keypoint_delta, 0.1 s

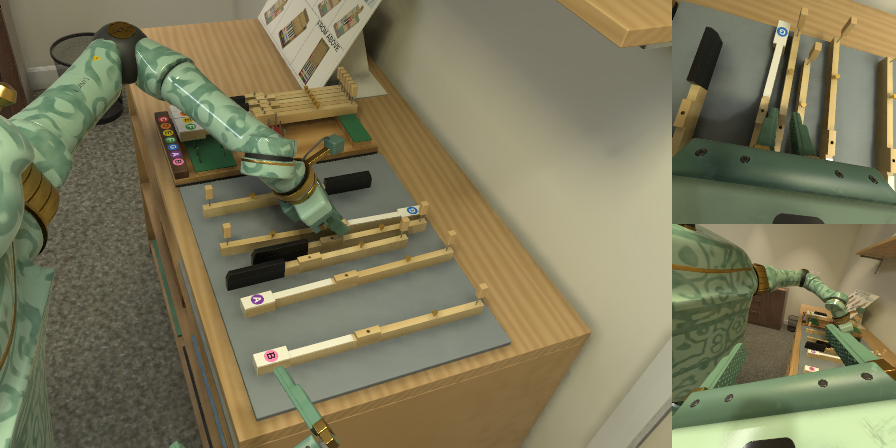R -42 573 318, -52 7 85, 78 -38 50, 110. L 78 743 780, 56 80 22, 37 0 -93, 18. Base. Camera 814, 7 69 72, 99 -10 0

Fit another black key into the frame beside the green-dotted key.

R500500500 L501514500500501500499501500 B500500500
